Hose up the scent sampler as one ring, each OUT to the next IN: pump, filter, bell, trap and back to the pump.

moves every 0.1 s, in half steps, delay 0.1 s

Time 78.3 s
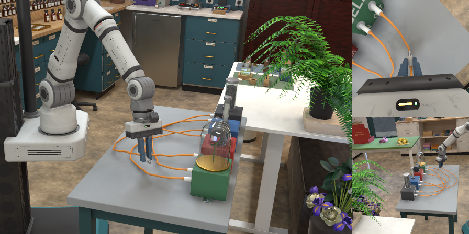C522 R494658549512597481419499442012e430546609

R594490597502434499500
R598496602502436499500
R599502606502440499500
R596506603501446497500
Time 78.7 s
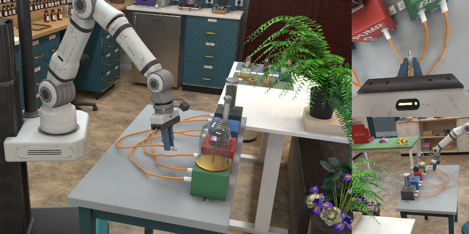C522 R513656569519598489453499412012e436546615

R584522584499460498500
R570536557500474500500
R549540529
R528532513502496499500
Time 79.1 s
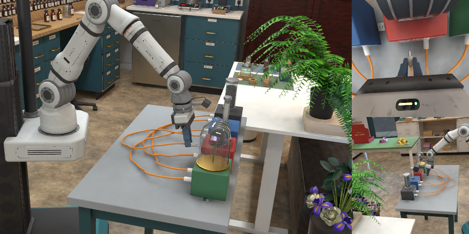C522 R531662585521598494478499403012e448551618

R510516505
hold
hold
hold
R504496499
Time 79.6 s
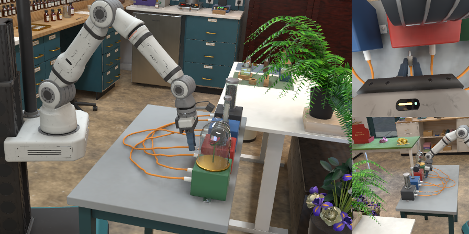C522 R532664585522597495478500402012e450553617

R509494497501498502500
R515496494
R518498496
R518498496
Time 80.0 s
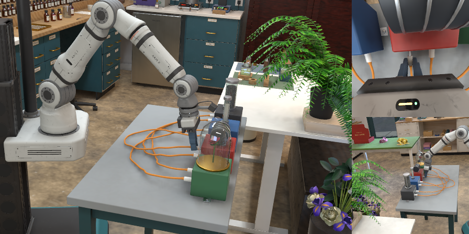C522 R534663585521598495479500402012e451554617

R518498497
R519500495
R523500494
R521500494499496496500
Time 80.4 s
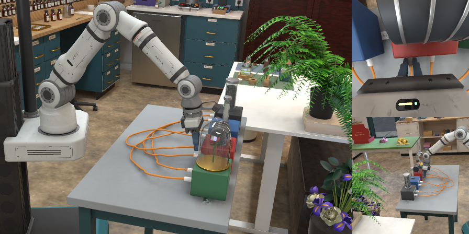C522 R537663584520598496479500402012e453555616

R525500493
R528500494498502494500
R530500495498510494500
R532500494498504494500
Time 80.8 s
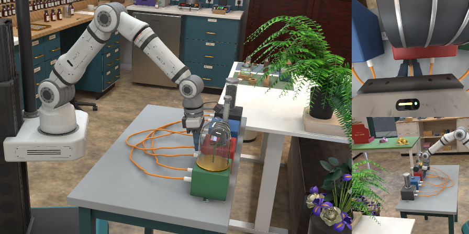C522 R537663584518598496479500402012e454556616

R531500491497494493500
R531500491
R528500494497500493500
R520500497497504493500
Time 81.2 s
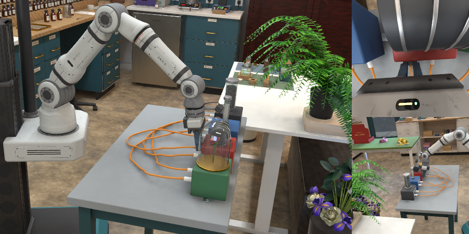C522 R538663584518598496480500402012e455557616

R510500498
R502500499
R496500501
R494500500
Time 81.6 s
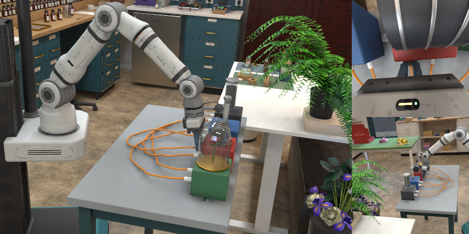C522 R538663584521598495479499402012e454556616

hold
hold
R494498500501500502514
hold
hold
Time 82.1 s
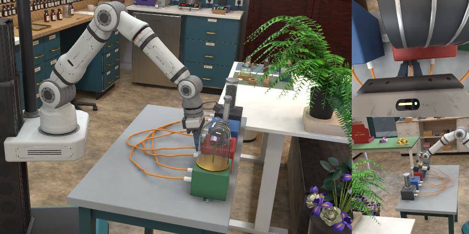C522 R538663584522597495479499402012e453555617

R496498501
hold
hold
R496494500
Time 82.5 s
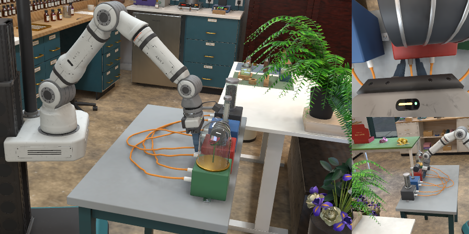C522 R537663584521598495479499402026e453555617

R492482501
R481460505
R465438509
R443418513500500500534
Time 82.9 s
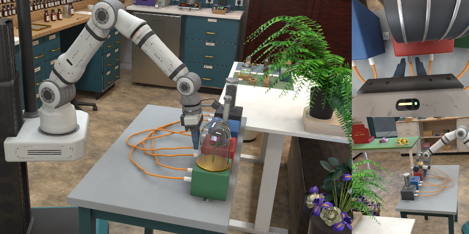C522 R536660585521598495479499402026e450553618

R416408516
R409412519
R413422519
R435442515
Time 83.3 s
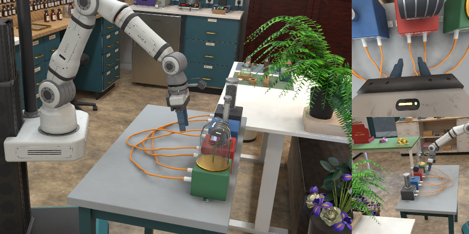C522 R521642588521598495479499402044e433543624

R457462510
R476480505
R490492502
hold
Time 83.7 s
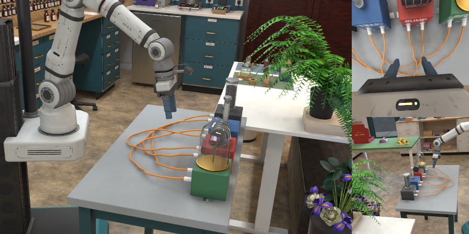C522 R511634590521598495479499402060e421538628

hold
hold
hold
hold
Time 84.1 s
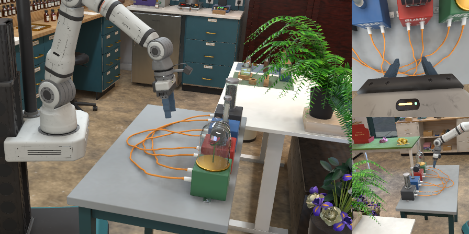C522 R510633590521598495479499402060e421538628

hold
hold
hold
hold
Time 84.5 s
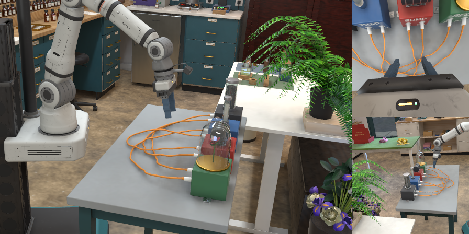C522 R510633590521598495479499402060e421538628

done
